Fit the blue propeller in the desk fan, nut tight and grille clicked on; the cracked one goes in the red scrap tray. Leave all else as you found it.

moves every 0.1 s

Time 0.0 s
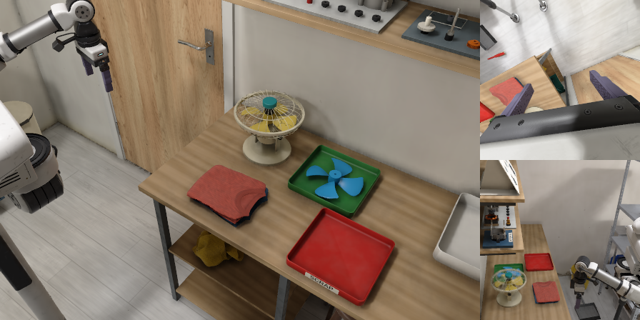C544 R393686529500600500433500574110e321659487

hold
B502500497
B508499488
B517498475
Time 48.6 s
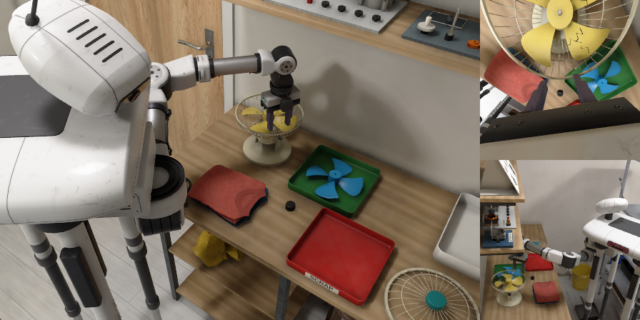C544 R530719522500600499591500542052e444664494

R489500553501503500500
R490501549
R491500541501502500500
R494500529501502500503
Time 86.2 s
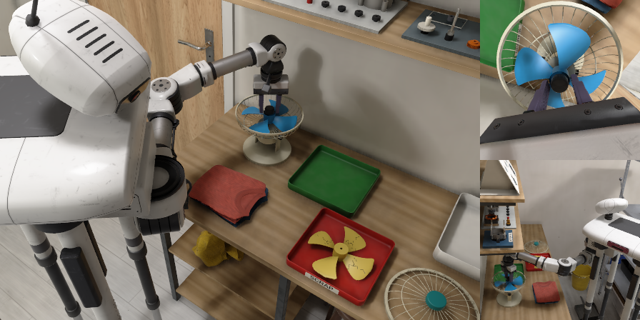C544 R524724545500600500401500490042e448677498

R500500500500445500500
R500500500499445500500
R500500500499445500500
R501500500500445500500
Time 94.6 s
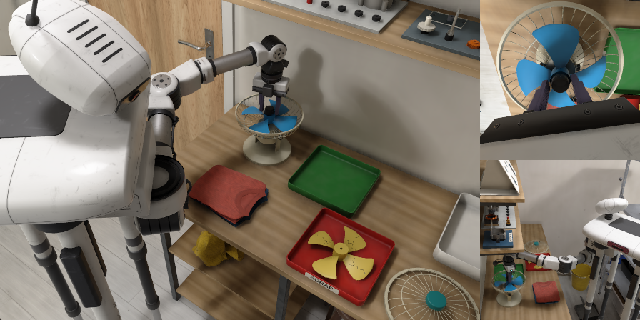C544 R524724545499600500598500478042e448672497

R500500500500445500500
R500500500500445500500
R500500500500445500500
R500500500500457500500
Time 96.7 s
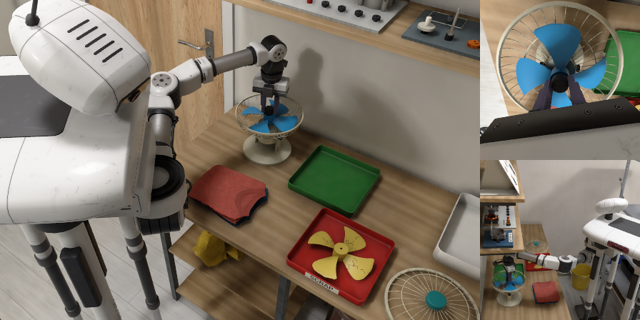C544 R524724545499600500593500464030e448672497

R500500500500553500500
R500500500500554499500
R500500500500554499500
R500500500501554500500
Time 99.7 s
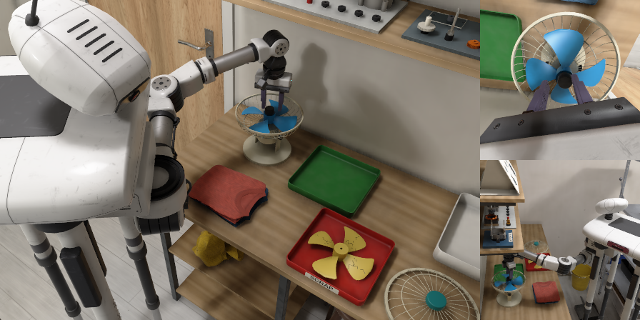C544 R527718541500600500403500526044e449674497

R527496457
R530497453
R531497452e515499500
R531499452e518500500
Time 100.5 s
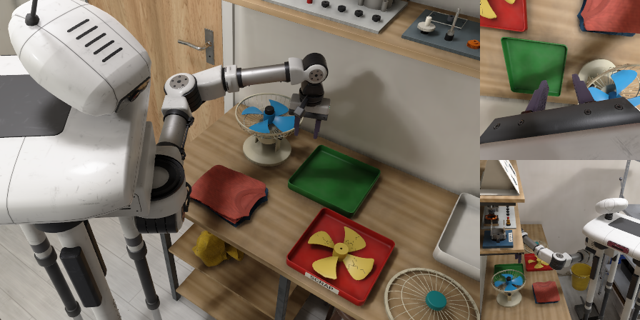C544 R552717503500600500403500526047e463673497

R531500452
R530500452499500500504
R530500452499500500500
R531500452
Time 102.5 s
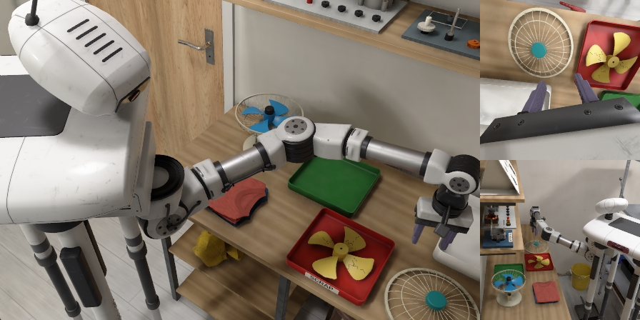C544 R615720408499600500403499526056e536672445

R524534463
R520543471
R515550479
R509548488
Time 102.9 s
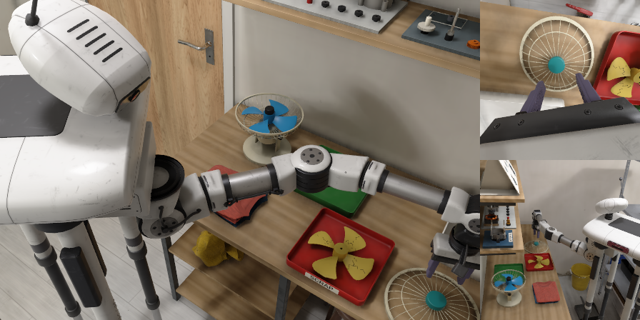C544 R624734394499600500403499526060e543681430

R504541494
R502527498500500499503
R501513500
hold
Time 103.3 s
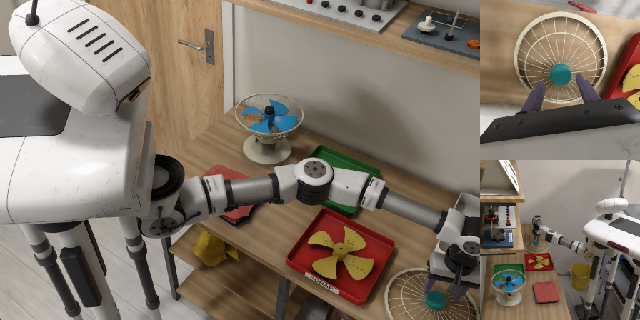C544 R626749391500600500403500526061e544687428

hold
hold
hold
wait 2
R499511500500500500495
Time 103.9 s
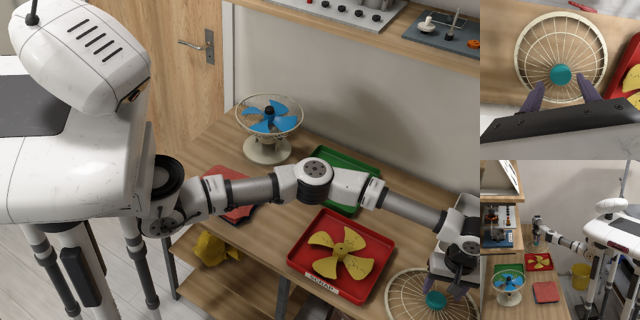C544 R626749392500600500403500526063e544687428

R499521500
R499524500
R500517500
R500509500
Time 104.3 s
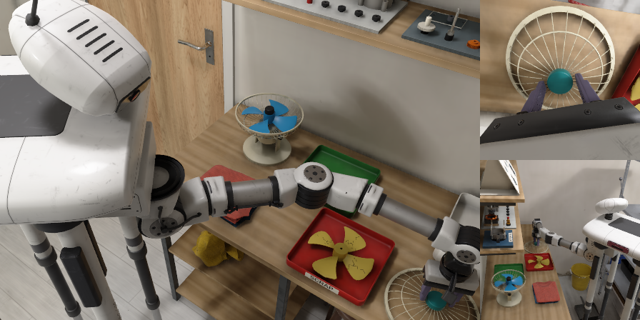C544 R626757392500600500403500526058e544691429

hold
hold
R500499500500500500460
R500499500500500500460
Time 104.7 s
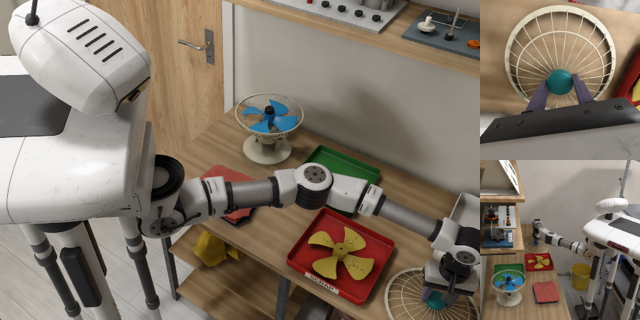C544 R626758392500600500403500526046e544691428

R500500500500500500460
R500500500500500500490
R500500500500500500490
R500499500500500500490
hold
hold
R500500500
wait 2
R500483500
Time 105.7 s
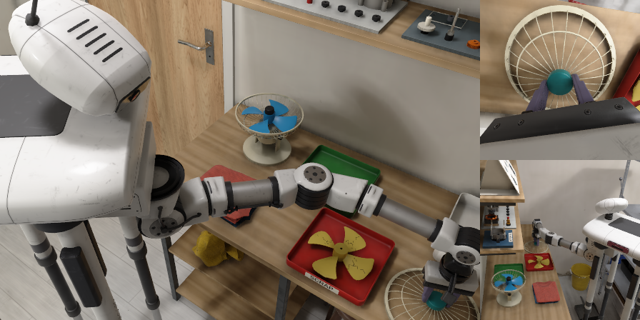C544 R626758392500600500403500526046e544691428

R499465501
R498449503
R496444505
R494443509
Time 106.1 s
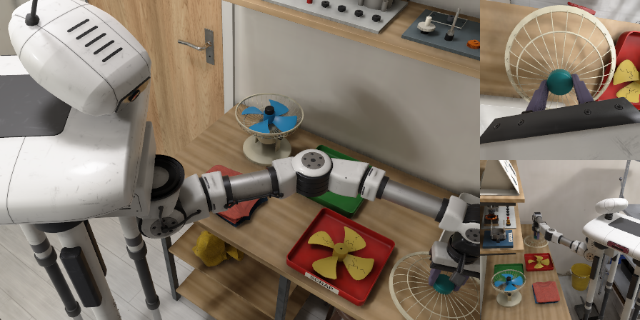C544 R625737393500600500403500526046e543682430

R491444513
R488447520
R484451525
R479458533
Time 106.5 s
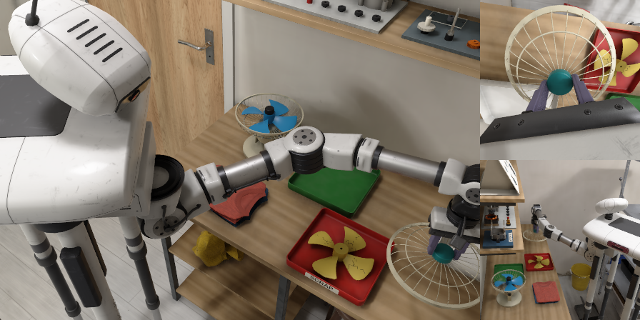C544 R619716402500600500403500526046e539671438

R475465538
R472475544
R471484546
R470492548
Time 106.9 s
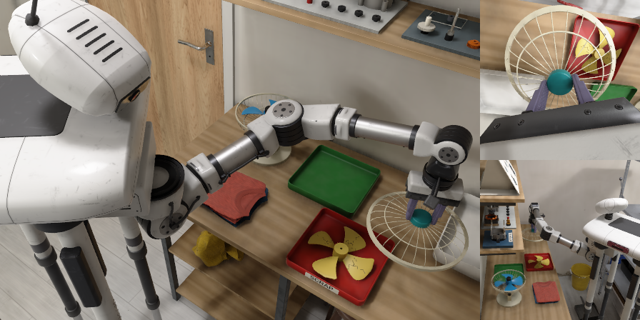C544 R608707419500600500403500526046e529665455

R469497549
R468500550
R468500549
R469500549
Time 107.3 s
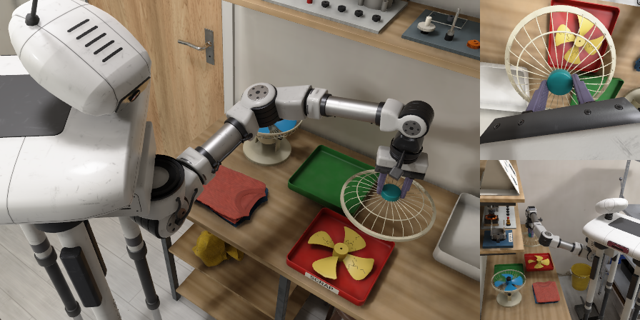C544 R596706437500600500403500526046e514664472

R469500549
R469500549
R469500549
R469500549
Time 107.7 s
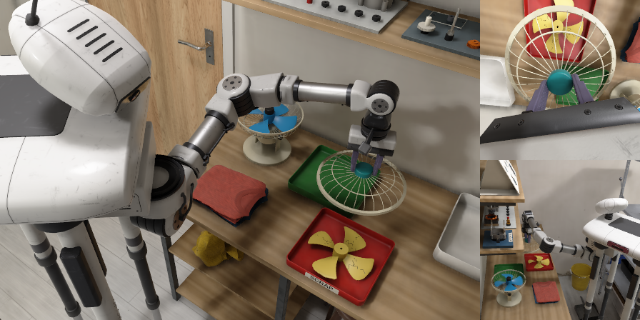C544 R581707459500600499403500526046e498665484

R469500549
R469500549
R469499549
R469499549501500500500
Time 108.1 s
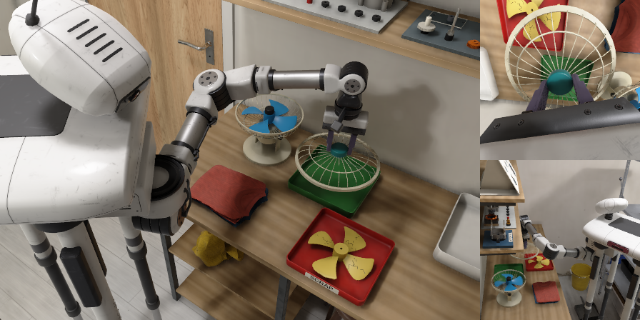C544 R568706479500600499403500526046e483667492

R469500549
R469500549e465497507
R469500549e466491504
R469499549e469493503
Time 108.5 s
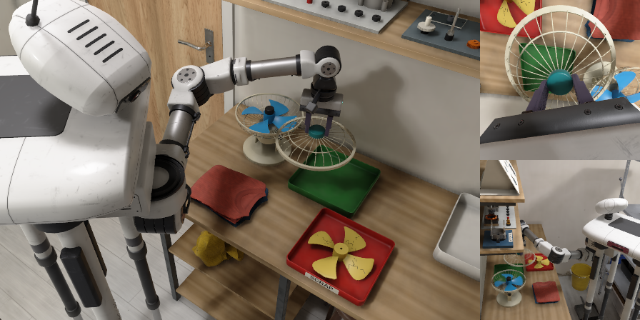C544 R555707499500600500403500526046e468666495

R469499549e472499503
R469500549
R469500549
R468500549
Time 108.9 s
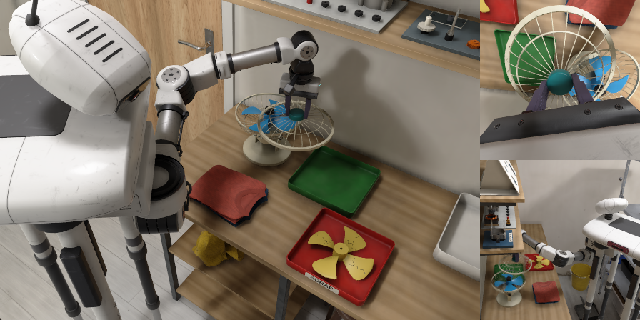C544 R542707519500600500403500526046e458666496

R468500549
R469499549
R471499548
R474499541
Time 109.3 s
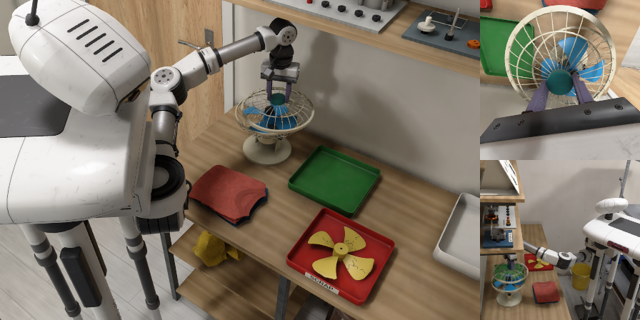C544 R529707539500600499403500526046e452668496

R480500531
R489500517
hold
R500499500
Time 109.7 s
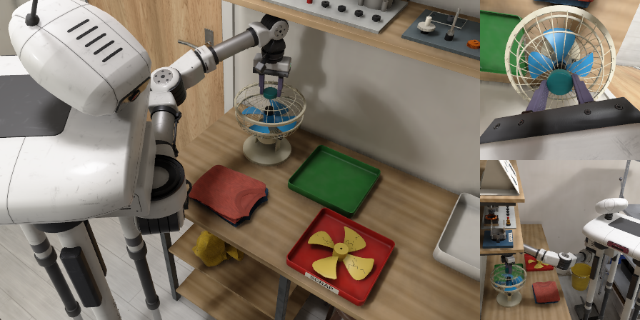C544 R524707545500600500403500526046e451668496

hold
hold
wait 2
R501510500
R501520500
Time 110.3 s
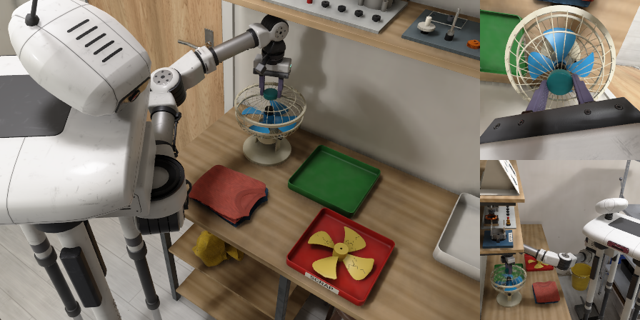C544 R525709545500600500403500526046e451668496

R500523500
R500517501
R499512500
R499509500
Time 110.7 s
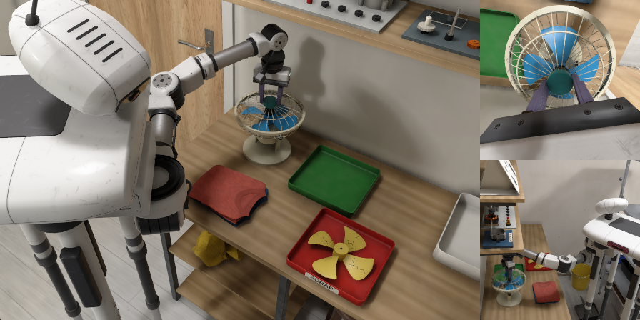C544 R525715545500600500403500526046e450672497

R500508500
R500509500
R500512500
R500514500500500500500
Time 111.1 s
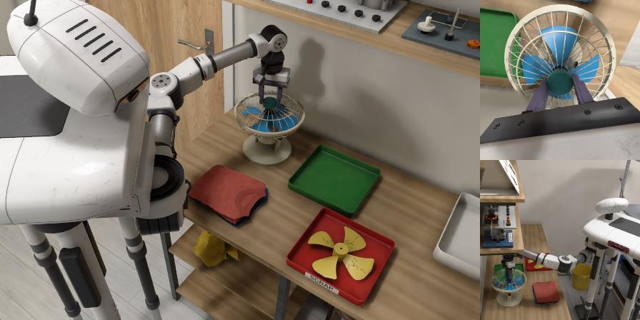C544 R524716545500600500403500526046e450673497

R501514500
hold
hold
R501509500
R501505500
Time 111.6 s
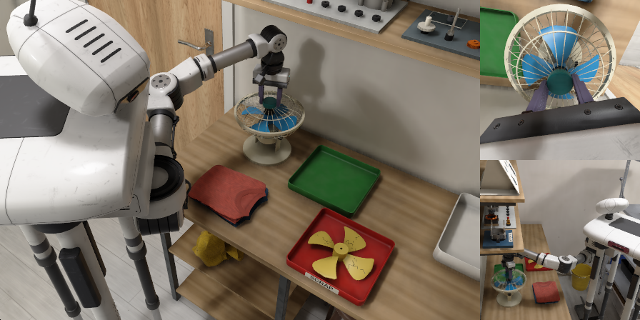C544 R524716545500600501403500526046e449673497

R501502500
R501499500
R501498500
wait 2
R500500500
hold
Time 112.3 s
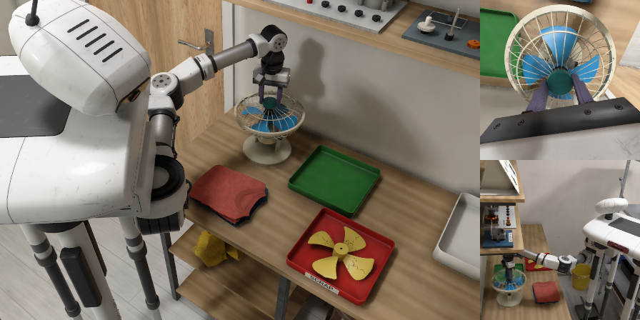C544 R524716545500600500403500526046e449673497

hold
hold
R500500500500500500516
hold
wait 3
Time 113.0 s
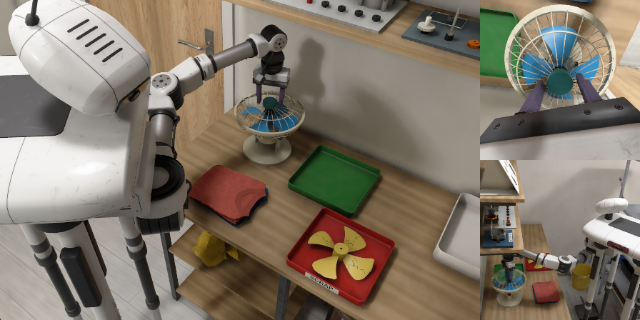C544 R524716545500600500403500526062e449673497

hold
R500495499
R500483499
R497475493500500500505
R491476481
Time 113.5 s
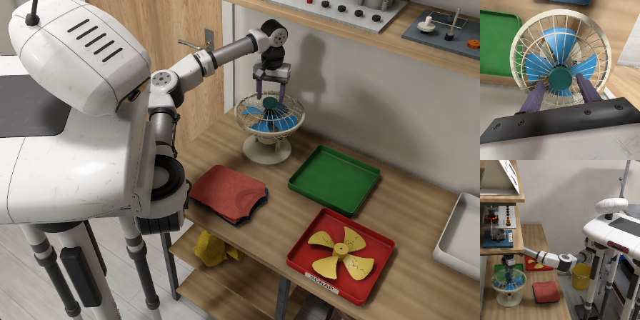C544 R524711544500600500403500526062e449670496

R483484469500500500510
R478492459
R475497453500500500505
R474500450
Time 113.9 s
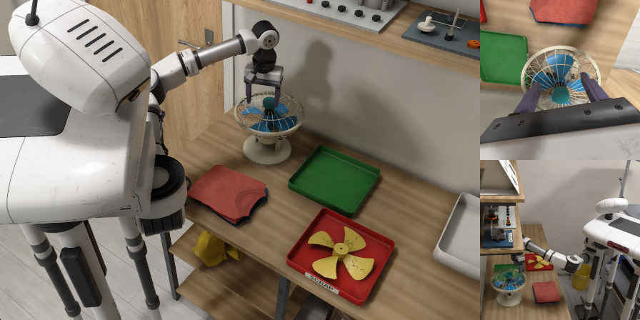C544 R516706528500600501403500526077e435667493

R475500453499500501503e464495488
R480500462e471485486
R486500473e479483487
R493501486e489491493
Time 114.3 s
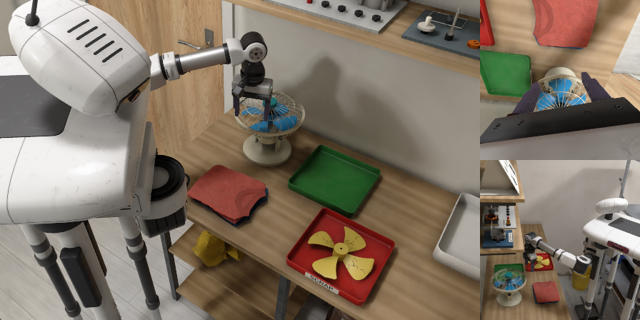C544 R508706512500600501403500526080e423663488

R497501495e498500499
Re499501500
hold
hold
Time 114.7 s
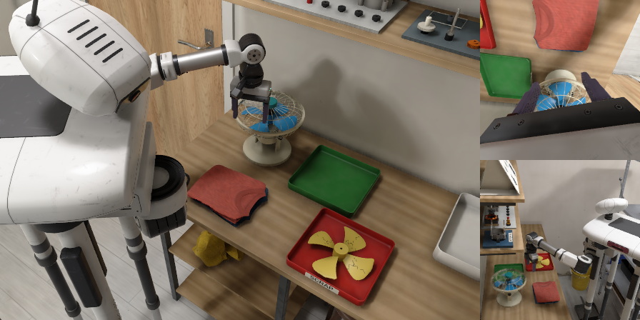C544 R508706511500600500403500526080e422662488

hold
hold
hold
hold
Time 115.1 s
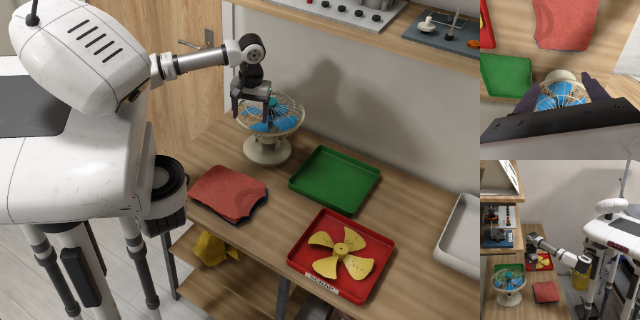C544 R508706511500600500403500526080e422662488

hold
hold
hold
hold
